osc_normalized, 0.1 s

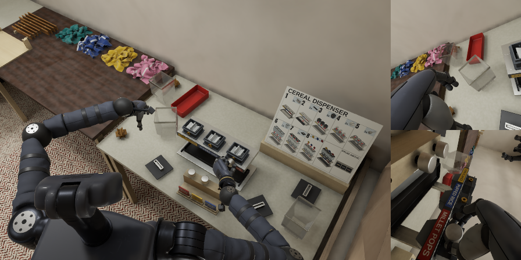R 529 -326 194, 79 -46 -40, 50 86 1, 28, tips 16 25 124, 24 67 125, 6 68 125, -10 42 56, -22 42 51. L 651 69 308, 0 1 -100, -100 3 0, 77, tips 15 -1 124, 24 -92 126, 6 -93 126, -10 -40 66, -22 -39 59. Base. Camera -195 -320 1337, 61 11 -78, 12 -99 -5

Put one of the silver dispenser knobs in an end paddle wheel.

[0.003, 0.001, 0.000, 0.000, 0.000, 0.000, 0.41, -0.004, -0.042, 0.007, -0.002, 0.027, 0.004, 0.002, 0.026, 0.004, 0.000, 0.000, 0.000, 0.000, 0.000, 0.000, 0.000, 0.000, 0.000, 0.000, 0.000, 0.000, -0.60, 0.000, 0.000, 0.000, 0.000, 0.000, 0.000, 0.000, 0.000, 0.000, 0.000, 0.000, 0.000, 0.000, 0.000, 0.000, 0.000, 0.000, 0.000]
